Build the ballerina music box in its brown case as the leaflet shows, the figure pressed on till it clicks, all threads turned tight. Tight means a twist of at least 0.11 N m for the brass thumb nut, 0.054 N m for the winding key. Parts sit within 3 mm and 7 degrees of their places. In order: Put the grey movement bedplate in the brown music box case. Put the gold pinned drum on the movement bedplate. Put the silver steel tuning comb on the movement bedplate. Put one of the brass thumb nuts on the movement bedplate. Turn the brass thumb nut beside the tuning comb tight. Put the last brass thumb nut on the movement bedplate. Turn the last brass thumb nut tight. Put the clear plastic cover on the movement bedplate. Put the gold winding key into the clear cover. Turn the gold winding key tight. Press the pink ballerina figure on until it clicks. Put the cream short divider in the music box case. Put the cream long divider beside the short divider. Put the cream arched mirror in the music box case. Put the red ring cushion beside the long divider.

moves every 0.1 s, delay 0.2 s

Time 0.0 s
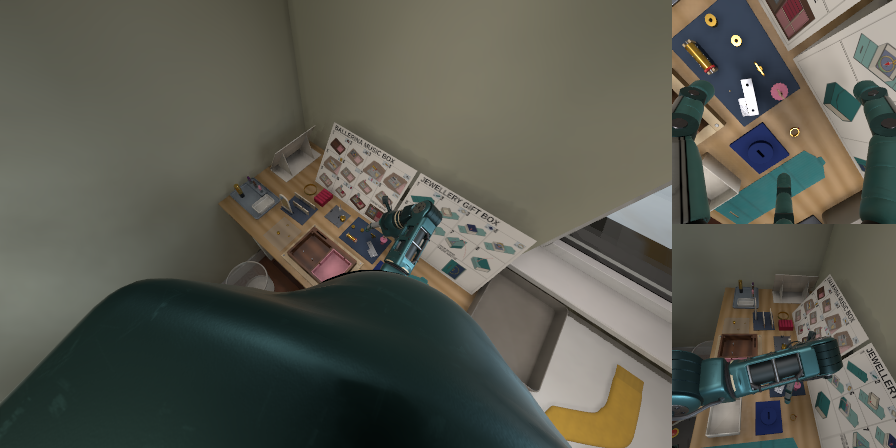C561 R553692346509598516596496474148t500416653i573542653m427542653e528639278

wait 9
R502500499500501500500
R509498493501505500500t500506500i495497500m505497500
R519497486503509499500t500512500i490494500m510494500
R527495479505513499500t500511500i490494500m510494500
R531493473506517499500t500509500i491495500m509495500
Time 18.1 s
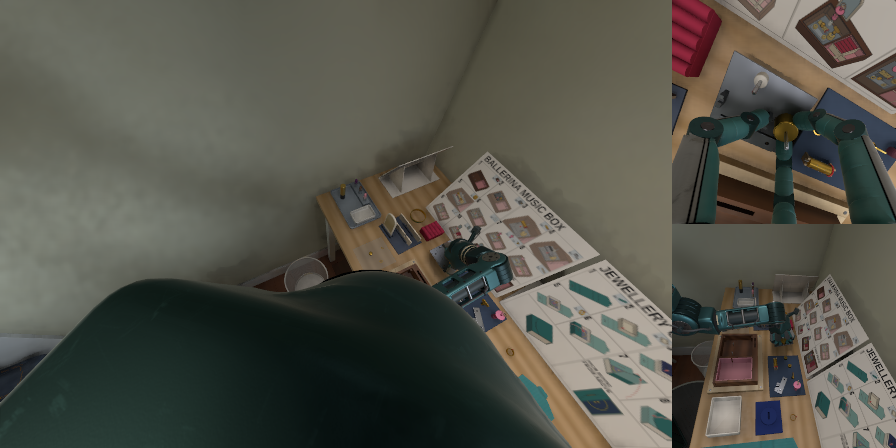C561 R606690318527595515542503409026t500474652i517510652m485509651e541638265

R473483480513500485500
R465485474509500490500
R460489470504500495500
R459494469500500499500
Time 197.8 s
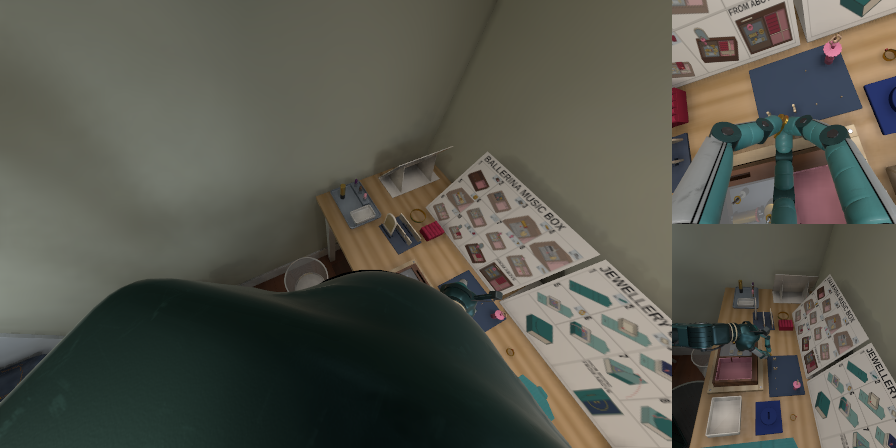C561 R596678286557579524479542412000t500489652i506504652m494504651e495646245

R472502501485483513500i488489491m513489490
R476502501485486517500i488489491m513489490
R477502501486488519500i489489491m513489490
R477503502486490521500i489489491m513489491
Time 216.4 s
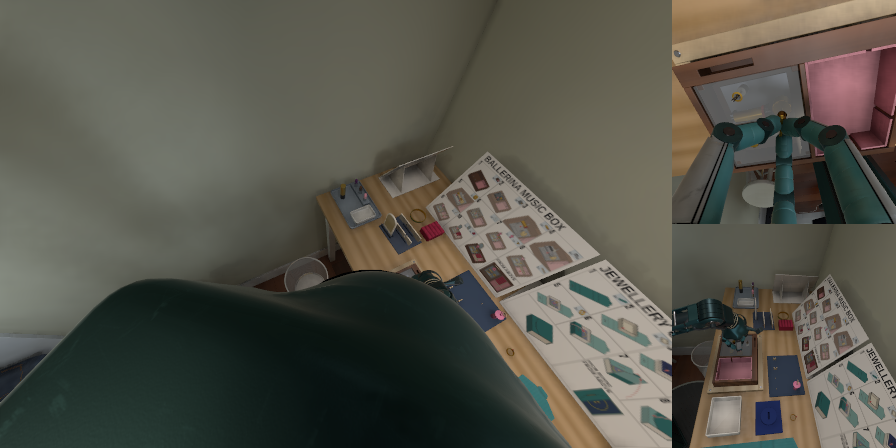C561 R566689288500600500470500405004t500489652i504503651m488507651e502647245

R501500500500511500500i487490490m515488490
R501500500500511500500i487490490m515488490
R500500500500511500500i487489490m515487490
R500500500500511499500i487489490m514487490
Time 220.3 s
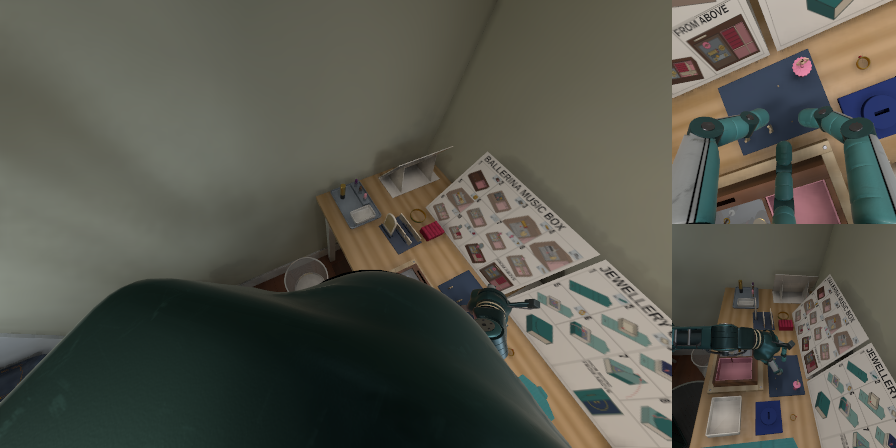C561 R615679278541591512461529413036t500473652i523513652m477513652e517647248

R537506494492498523500
R529507495495499519500
R522508496497499514500
R511506497498500508500
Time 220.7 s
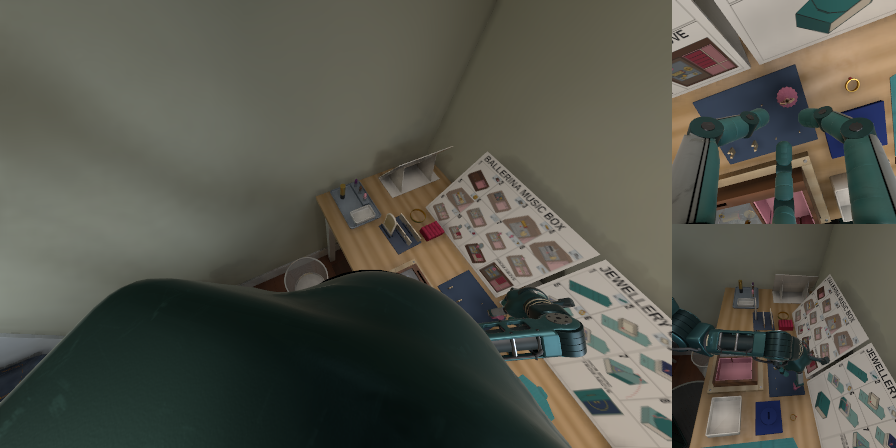C561 R631682275510600502459506409036t500473652i523513652m477513652e549636251

hold
R499501500500500500500
hold
hold
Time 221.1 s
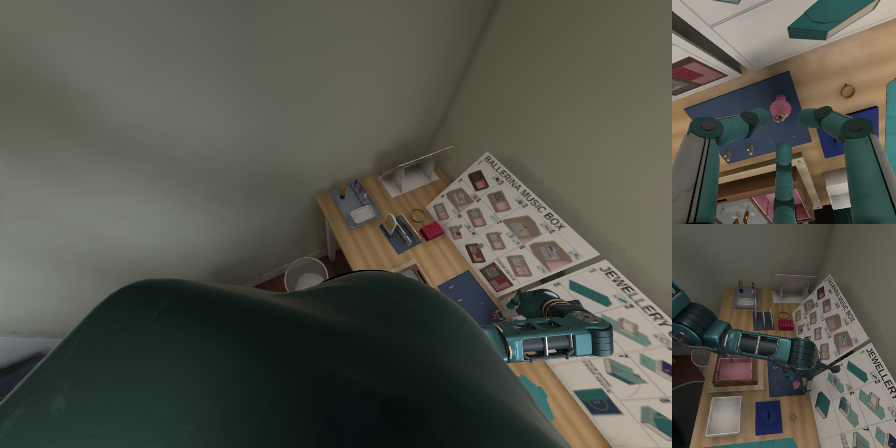C561 R635684274499600499459499409036t500473652i523513652m477513652e562627252

R500508501
R499516501
R499520502
R499519502500499499500
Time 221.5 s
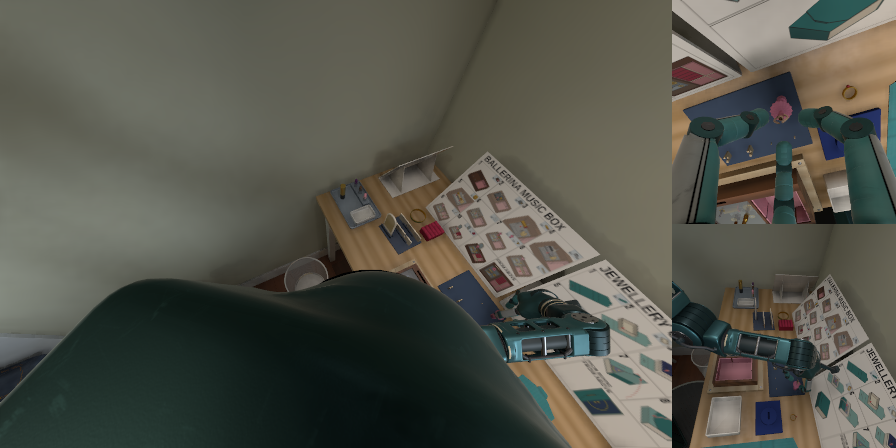C561 R635686274500600500459500409036t500473652i523513652m477513652e562627252

R499517501
R499516501
R500515500
R500513500
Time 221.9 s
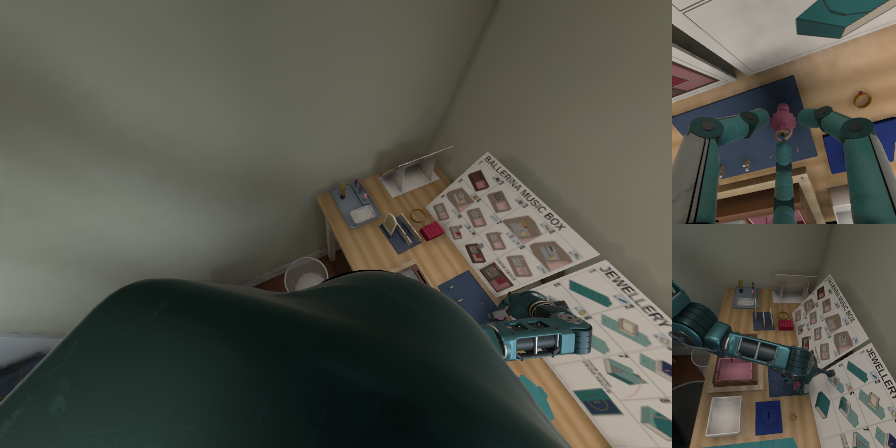C561 R635694275500600500460500408036t500473652i523513652m477513652e562627252

R500512500
R500510500
R500508500
R500506500
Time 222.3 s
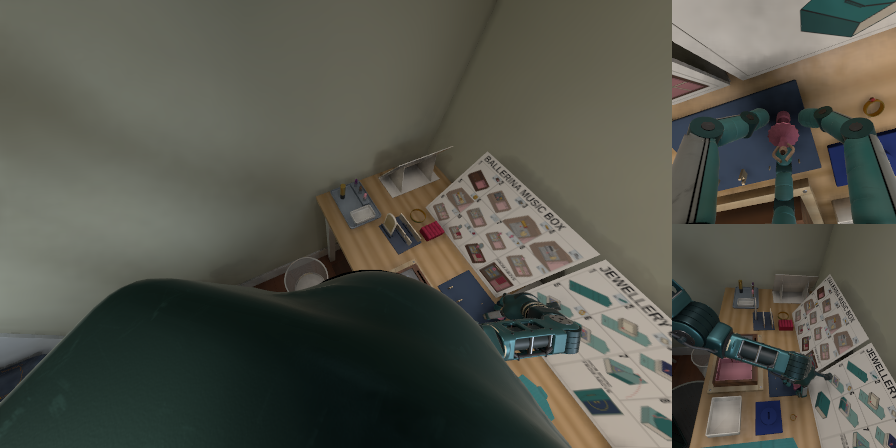C561 R635700275500600500460500408036t500473652i523513652m477513652e564626253

R500504500
hold
hold
hold
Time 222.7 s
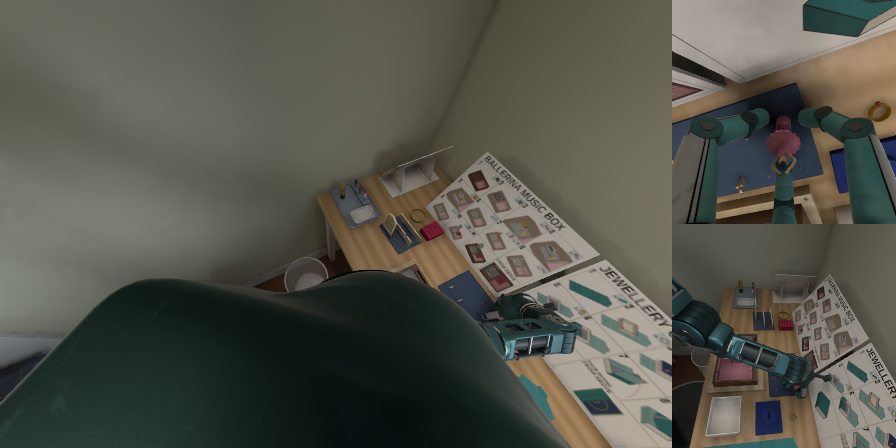C561 R635702275500600500460500408036t500473652i523513652m477513652e565625253

Rt500505500i496498500m504498500
hold
Rt500505500i496498500
Rt500505500i496498500m504498500
Rt500505500i496498500m504498500
Rt500505500i496498500m504498500
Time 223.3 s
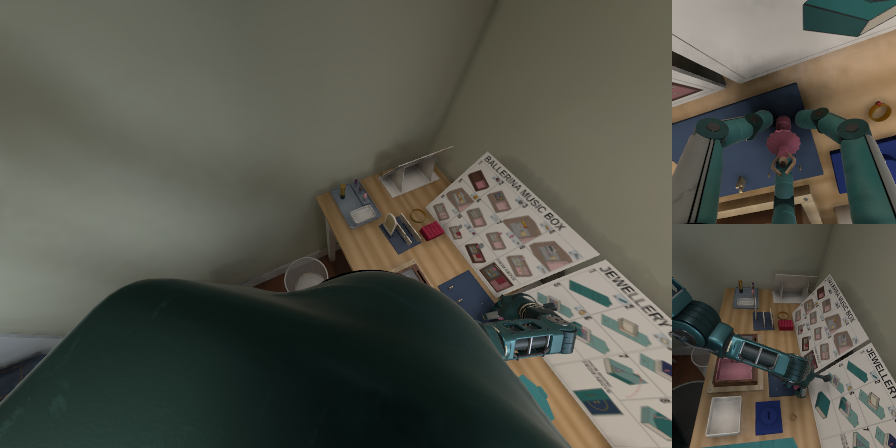C561 R635702275500600500460500408028t500478652i519511652m480511652e565625253

Rt500505500i496498500m504498500
Rt500505500i496498500m504498500
Rt500499500i496498500m504498500
Rt500499500i499500500m504498500
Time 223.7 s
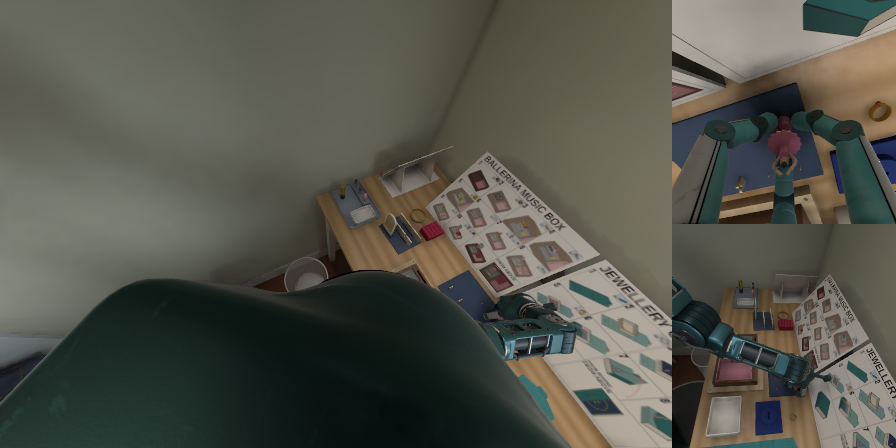C561 R635702275500600500460500408018t500484652i515509652m484509652e565625253

Rm504498500
Rm504498500
Rt500505498i494496497m505497497
Rt500512494i484491491m514492491
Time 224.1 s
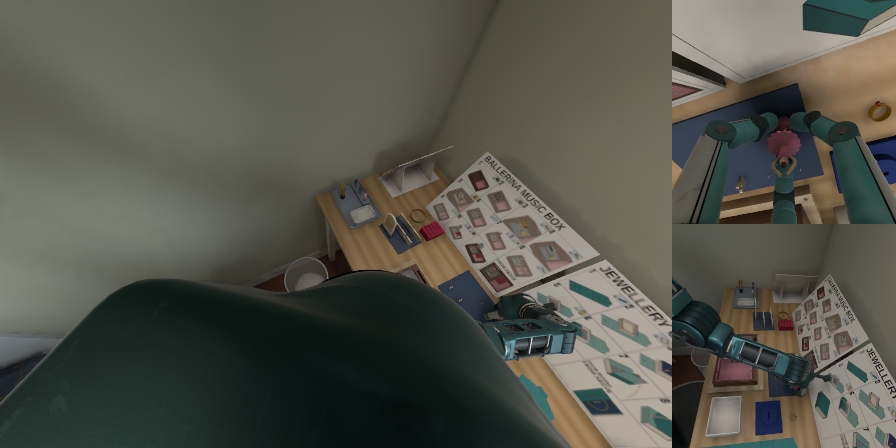C561 R635702275500600500460500408014t500484653i514508653m488507653e565625253

Rt500516492i479488487m518490487
Rm517490489
Rm516491490
Rt500513493
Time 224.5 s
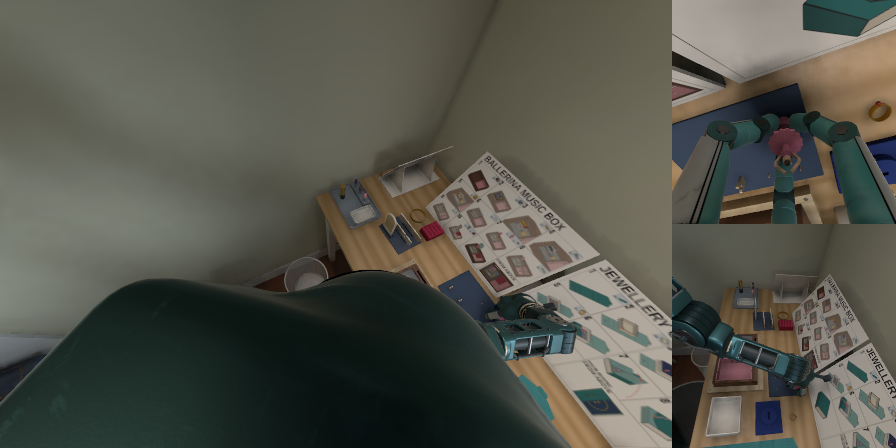C561 R635702275500600500460500408010t500486652i513507652m491505651e564625253

hold
hold
R499487501501500496500
R497476501502500491500
R490473502504500484500t500514493i479488487m516491490
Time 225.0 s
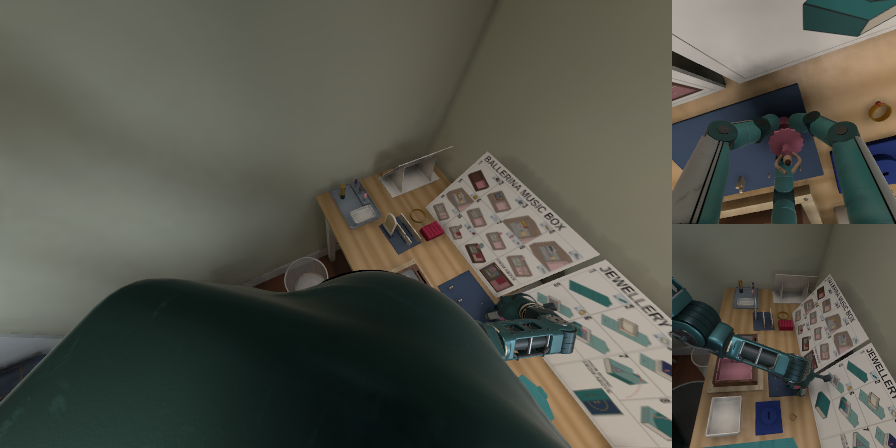C561 R635702275501600500460500408009t500486652i513507652m491505651e564625253

R484475504505500480500t500517491i476486484m519489487
R478479507507500477500t500519489i473485481m522488484
R475482510508500475500
R468485512509500476500
